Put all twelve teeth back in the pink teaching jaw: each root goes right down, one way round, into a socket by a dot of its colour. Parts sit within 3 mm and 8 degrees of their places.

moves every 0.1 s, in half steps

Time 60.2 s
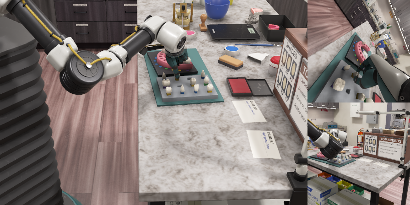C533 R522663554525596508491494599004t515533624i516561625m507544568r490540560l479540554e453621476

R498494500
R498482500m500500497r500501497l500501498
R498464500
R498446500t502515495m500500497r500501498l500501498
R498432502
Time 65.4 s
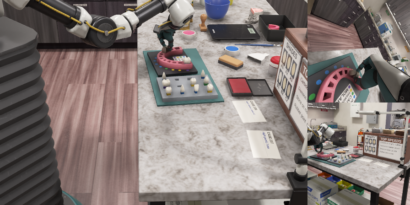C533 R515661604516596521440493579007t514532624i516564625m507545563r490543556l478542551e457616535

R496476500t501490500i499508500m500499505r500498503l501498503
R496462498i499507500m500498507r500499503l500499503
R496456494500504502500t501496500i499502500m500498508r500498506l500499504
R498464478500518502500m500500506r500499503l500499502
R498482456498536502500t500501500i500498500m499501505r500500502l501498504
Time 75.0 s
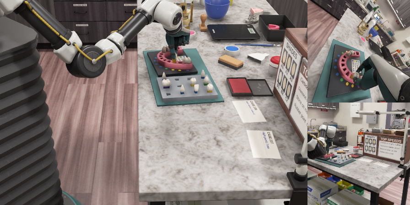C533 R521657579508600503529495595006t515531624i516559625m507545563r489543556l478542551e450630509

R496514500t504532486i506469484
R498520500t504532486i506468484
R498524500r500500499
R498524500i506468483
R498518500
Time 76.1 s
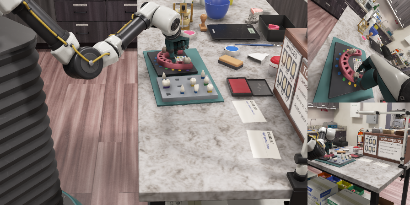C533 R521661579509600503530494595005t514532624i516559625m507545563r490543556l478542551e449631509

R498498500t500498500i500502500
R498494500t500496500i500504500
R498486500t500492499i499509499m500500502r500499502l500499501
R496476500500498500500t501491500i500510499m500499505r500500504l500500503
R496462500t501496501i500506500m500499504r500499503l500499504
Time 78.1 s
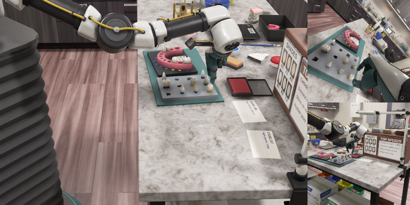C533 R549655534504600505493495600016t515525624i515569625m506543574r490540566l478539560e473602497

hold
hold
hold
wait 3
R492494500
hold
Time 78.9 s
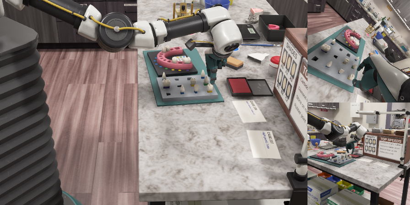C533 R549656534504600505493495600016t515525624i515569625m506543574r490540566l478539560e473602497

hold
hold
R494504498
R494514498
R494524500
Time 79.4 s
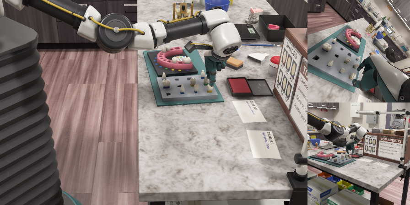C533 R549658534504600505493495600016t515525624i515569625m506543574r490540566l478539560e473602497

R494524500500500498500t500505500i500496500
R494520500
R494514498t500505500i500495500
R494504500t500505500i500495500
R494500500t500504500i500495500
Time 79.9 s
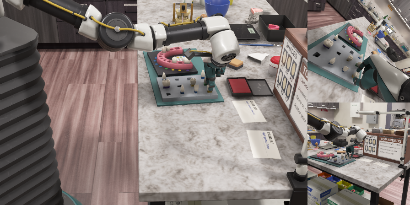C533 R549663534505600505492495600007t515531625i516563626m506543574r490540566l478539560e473602500

Rt500504500i500495500
Rt500502499i500497499
Rt500508497i501492497m500500498r500500498l501500498
Rt501513496i502488496m500500497r500500497
Rt501515495i502487495l501501497
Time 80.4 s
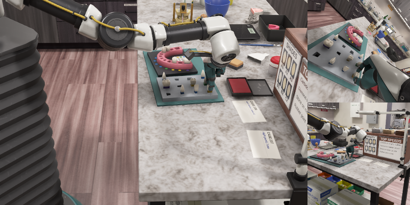C533 R549663534505600505492495600005t515532624i516561625m506543572r490540564l479539558e473602500

Ri502487496m500500497r500500497
R494496500m500500497r500500497l501500497
Rm500500497l500500498
Rt501513496m500500497r500500497l500500498
R494494500m500500497l500500498
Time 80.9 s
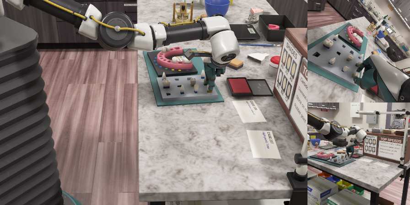C533 R549663534505600505492495600005t515533624i516561625m506544568r490540560l479540555e473602500

R494490498
R496480498m500500497r500501497l500501498
R494462498
R494444500m500500497l500501498
R494430498
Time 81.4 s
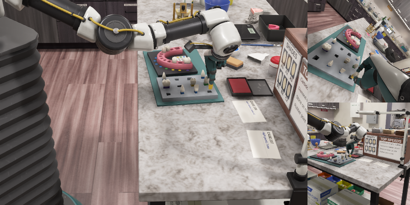C533 R549655534505600505493495600005t515533624i516561625m506544564r490541557l478541552e473603496

R490430506m500501498r500501499l500501499
R482444522500502500500
R470466548502506500500
R456484578504510500500
R444494598504514500500
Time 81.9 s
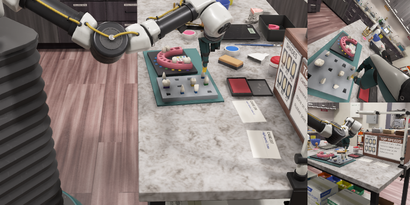C533 R542646546506600506498494600005t515533624i516561625m506545563r490542556l478542551e470606490

R438496610504514500500
R438496610504514500500
R440496606504514500500
R448498594504512500500
R460496572504510500500
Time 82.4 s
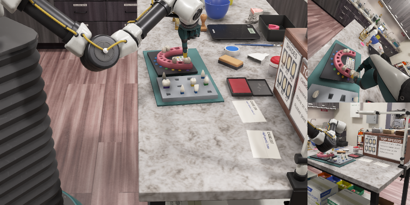C533 R529646572506599508510491599005t515533624i516561625m506545563r490542556l478542551e462619501

R472496550
R482498526502504500500
R490500510
R494504502
R496504500
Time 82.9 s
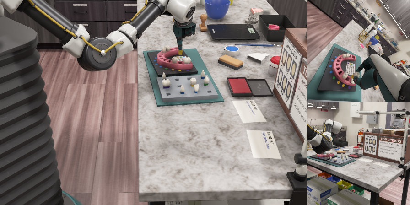C533 R526647578506599509512490599005t515533624i516561625m506545563r490542556l478542551e459622506

hold
R498496500
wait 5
R500496498
hold
R498496500
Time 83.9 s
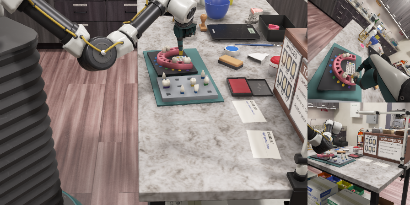C533 R526647577506599509512490599005t515533624i516561625m506545563r490542556l478542551e459622506

hold
hold
R496506502496502498500
R494516504494504498500
R494526506494504498500
R496530504
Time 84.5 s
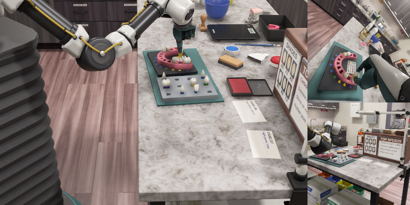C533 R526651578507600506514493599005t515533624i516561625m506545563r490542556l478542551e457624508

R496526500498502500500
R498518498500502500500
R498512500
R496508500
hold
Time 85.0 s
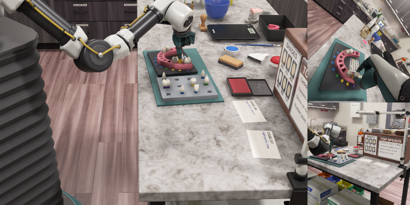C533 R526656578507600506515493599005t515533624i516561625m506545563r490542556l478542551e456625509

hold
hold
R498502500500502500500t502521492i504478491m500500501
R498508500500504500500t504530487i506469485
R498516500500504500500t504531486i506469484r499501500
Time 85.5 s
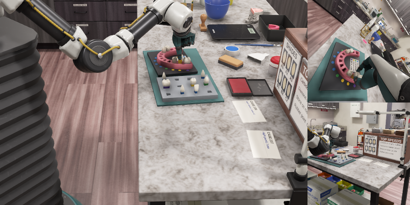C533 R526657578508600506516493598004t515533624i516561625m506545563r490542556l478542551e455625509

R496522500
R496524500t504531486m500500499
R498524500
R498518500
R498520500
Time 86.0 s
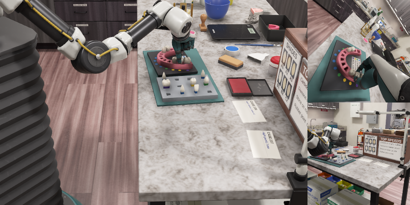C533 R526661578508599506517493598004t515534624i516560625m506545563r489543556l478542551e454626509

R498520500
hold
hold
R498510500498498502500t502517494i503484494
R496502500498496502500t499500500i500499500
R498498500t500497500i500502500
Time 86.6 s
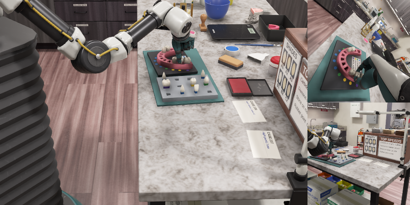C533 R526661578508600506516493598005t515533624i516562625m506545563r489543556l478542551e454626509

R496496500t500496500i500503500
R496488500500498500500t500492500i499507500m500500502r500499502l500499501
R496476500t500491500i499508500m500499507r500498504l500500503
R498460500t500494500i499505500m500498508r500499503l500499503
R500454496500504500500t501500500i500499500m500499507r500499507l501498505
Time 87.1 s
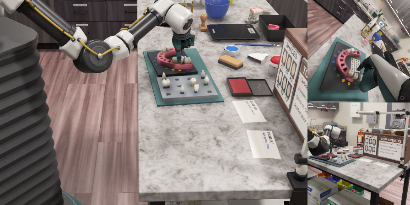C533 R526657578507600506515493599019t514523624i515570625m506543568r490541560l478541554e455625509

R506464486500518500500m500500502l501499503
R514480474500532500500i500498500m500500502l500500503
R524492458500550500500m500500502l500500502
R534496446500564500500r500500501
R538498440500572500500m500500502
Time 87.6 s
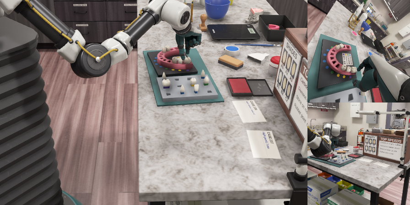C533 R531653570508600503547494588015t515525624i515568625m507543572r490541565l478540558e454626502

R540496440500576502500m500501502l501500501
R540496440498576502500l501500501
R540496440498574500500
R538498442498572500500
R536498446500568500500
